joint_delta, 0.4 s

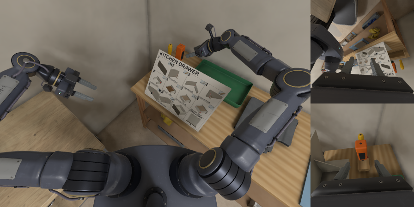R joints 36 57 54 66 -31 46 -48, 694 -215 223, 48 54 -69, 75 -66 0, 75. L joints 87 54 99 102 150 -83 -74, 371 281 264, -1 -69 -72, 100 -1 -1, 50. Torso joints 570. Base. Head 0 60. Camera 40 1 747, 50 0 -87, 0 -100 0

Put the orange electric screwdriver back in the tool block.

R555438534529534544485500 L499500499499500500500500 B500500500
